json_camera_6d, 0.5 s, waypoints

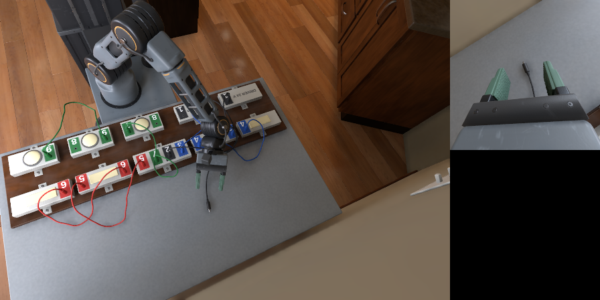R -50 112 824, -10 99 7, -99 -10 -8, 62. Base. Camera 867, 11 -40 -91
{"arm": {"position": [-0.050, 0.112, 0.824], "rotation": [0.071, 0.079, -0.994, -0.992, -0.097, -0.078], "gripper": 0.062}, "base": [0.000, 0.000, 0.000]}

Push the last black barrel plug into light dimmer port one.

{"arm": {"position": [-0.053, 0.145, 0.831], "rotation": [0.122, 0.062, -0.991, -0.992, 0.032, -0.121], "gripper": 0.022}, "base": [0.000, 0.000, 0.000]}
